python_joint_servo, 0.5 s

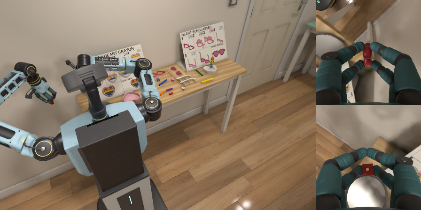R joints 101 21 -77 98 73 -77 131, 534 51 226, 56 34 -76, 59 -80 8, 0, tips 19 -8 127, 19 4 126, -19 14 130, -19 -17 131. L joints 131 53 -110 102 -65 88 93, 471 211 202, 13 -12 -98, 69 72 0, 8, tips 19 10 131, 19 -14 131, -19 -13 130, -19 11 130. Torso joints 543. Base. Camera -572 28 923, 67 -31 -68, -45 -89 -4
right.servo_j([1.771, 0.366, -1.350, 1.709, 1.275, -1.342, 2.292])
right.gripper.move(0.000)
right.move_thumb(0.019, -0.008, 0.127)
right.move_index(0.019, 0.004, 0.126)
right.move_middle(-0.019, 0.014, 0.130)
right.move_ring(-0.019, -0.017, 0.131)
left.servo_j([2.286, 0.922, -1.924, 1.788, -1.128, 1.533, 1.626])
left.gripper.move(0.008)
left.move_thumb(0.019, 0.010, 0.131)
left.move_index(0.019, -0.014, 0.131)
left.move_middle(-0.019, -0.013, 0.130)
left.move_ring(-0.019, 0.011, 0.130)
torso.move(0.543)
base.move(0.000, 0.000, 0.000)

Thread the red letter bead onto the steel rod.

right.servo_j([1.771, 0.368, -1.350, 1.711, 1.276, -1.342, 2.292])
right.move_thumb(0.019, -0.004, 0.125)
right.move_index(0.019, -0.003, 0.122)
right.move_middle(-0.019, -0.006, 0.121)
right.move_ring(-0.019, 0.004, 0.121)
left.servo_j([2.286, 0.921, -1.923, 1.789, -1.128, 1.533, 1.628])
left.gripper.move(0.000)
left.move_thumb(0.019, 0.001, 0.126)
left.move_index(0.019, 0.004, 0.123)
left.move_middle(-0.019, 0.003, 0.123)
left.move_ring(-0.019, -0.006, 0.122)
base.move(0.002, -0.020, -0.009)
